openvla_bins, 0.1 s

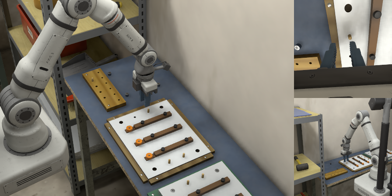R -8 11 1890, 0 74 67, 48 59 -65, 26. Base. Camera 1344, 0 -74 -67

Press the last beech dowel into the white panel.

111 118 137 128 128 128 61 128 128 128
